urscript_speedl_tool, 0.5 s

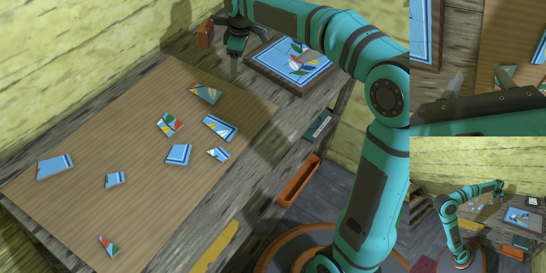R 106 760 956, 1 100 0, -29 0 -96, 69. Camera 856, 0 76 65, 100 0 0

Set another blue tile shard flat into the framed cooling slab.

speedl(in_tool([-0.127, 0.107, 0.060, 0.00, 0.00, 0.42]), a=5)
rq_move(94)
